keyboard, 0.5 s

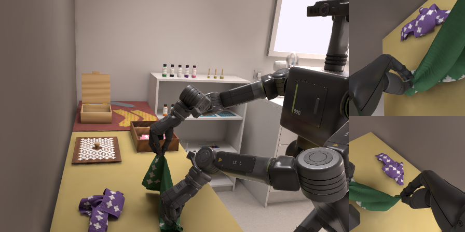R -19 403 918, 0 100 0, -97 0 -26, 0, tips 13 39 125, 23 49 125, 6 52 126, -10 43 56, -22 42 51. L 32 552 751, 1 100 0, 94 -1 34, 0, tips 15 -36 125, 25 -51 126, 7 -52 126, -9 -39 59, -21 -39 54. Base. Camera 587, 2 28 96, 100 -7 0

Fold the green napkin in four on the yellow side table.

L> d5 r75 s32 e2 ring -1 -1 -1 little -1 -2 -2
